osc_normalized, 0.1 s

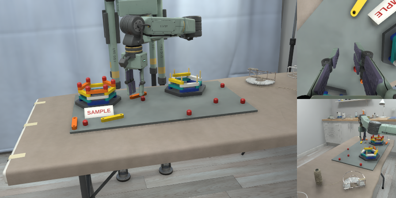R 743 -103 94, -1 0 -100, -66 -75 0, 33. Base. Camera 1828 -242 470, -92 16 -36, 18 98 -4

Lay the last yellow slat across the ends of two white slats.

[0.040, -0.072, -0.015, -0.004, -0.004, -0.117, 0.45, 0.000, 0.000, 0.000]
